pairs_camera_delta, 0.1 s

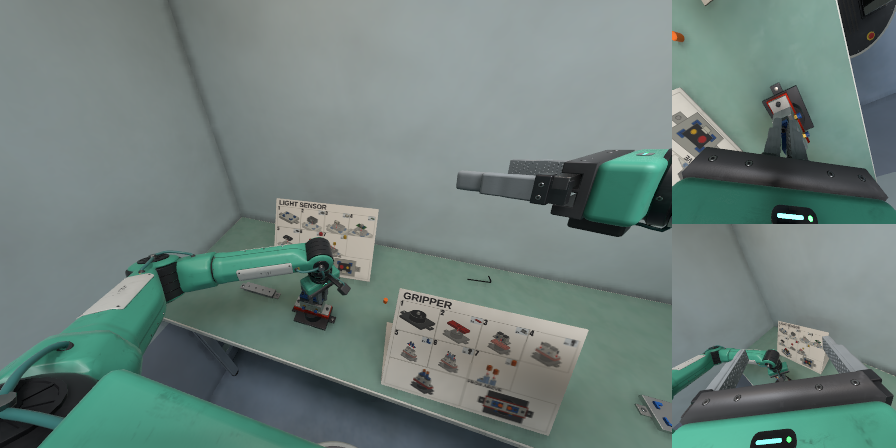R 201 -63 279, -51 -27 82, 86 -24 46, 110. L -46 239 723, -1 76 65, -79 39 -47, 9. Base. Head 15 40. Camera 1636, 0 -77 -64

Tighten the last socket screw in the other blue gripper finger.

R: position x=+0 y=+0 z=+0 | L: position x=+0 y=+0 z=+0 rotation rx=+0.0 ry=+0.1 rz=+0.3 grip=-9 | base forward=+0 left=+0 turn_left=+0.0
